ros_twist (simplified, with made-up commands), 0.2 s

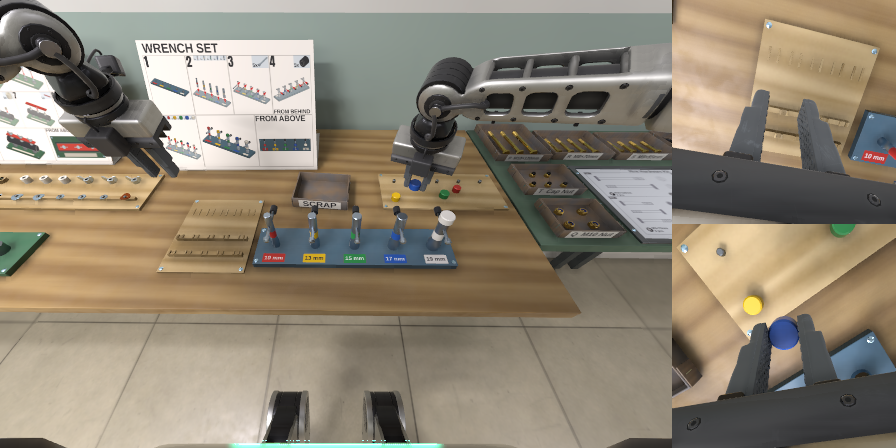R 516 -169 89, 24 -11 -97, -40 -92 0, 23. L 473 312 156, 21 -1 -98, -1 -100 0, 25. Base. Head 0 50. Camera 117 0 426, 64 0 -77, 0 -100 0

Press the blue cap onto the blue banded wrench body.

right_twist: {linear: {x: -0.200, y: 0.095, z: 0.142}, angular: {x: 0.01, y: -0.03, z: 0.23}}
right_gripper: {position: 0.000}
left_twist: {linear: {x: 0.000, y: 0.000, z: 0.000}, angular: {x: 0.00, y: 0.00, z: 0.00}}
left_gripper: {position: 0.025}
cmd_vel: {linear: {x: 0.000, y: 0.000}, angular: {z: 0.00}}
head: {pan: 0.00, tilt: 0.00}
